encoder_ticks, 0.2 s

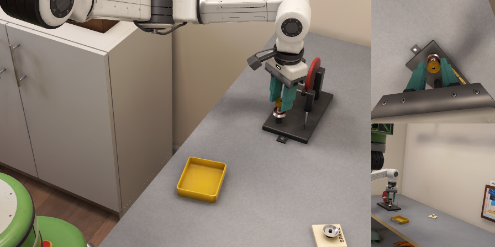R joints 97 -61 -106 79 -58 -99 -44, 737 346 82, 0 0 -100, -81 59 0, 35. Torso joints 466. Base. Camera 945 -782 914, -29 72 -63, 92 39 1
3157,1352,841,2951,1384,923,1543,35,466,0,0,2048

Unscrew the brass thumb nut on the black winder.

3156,1350,843,2951,1383,925,1850,35,466,0,0,2048
